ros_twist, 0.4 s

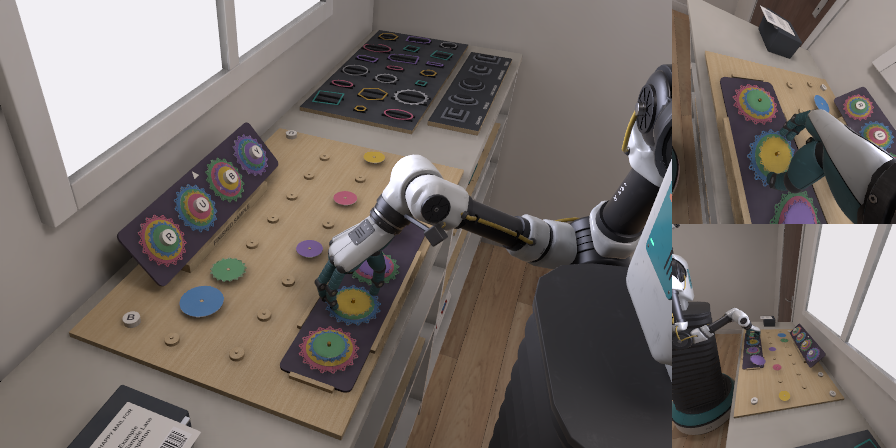R 398 -241 44, 1 1 -100, 87 50 1, 61, tips 15 9 124, 24 85 125, 6 85 125, -10 40 66, -21 39 59. Base. Camera 343 491 756, 10 -79 -61, -99 -14 2

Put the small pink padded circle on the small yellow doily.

twist: {linear: {x: 0.013, y: -0.075, z: 0.078}, angular: {x: 0.00, y: 0.00, z: 0.00}}
gripper: {position: 0.061}
thumb: {thumb_x: 0.000, thumb_y: 0.000, thumb_z: 0.000}
index: {index_x: 0.000, index_y: 0.000, index_z: 0.000}
middle: {middle_x: 0.000, middle_y: 0.000, middle_z: 0.000}
ring: {ring_x: 0.000, ring_y: 0.000, ring_z: 0.000}
little: {little_x: 0.000, little_y: 0.000, little_z: 0.000}
cmd_vel: {linear: {x: 0.000, y: 0.000}, angular: {z: 0.000}}
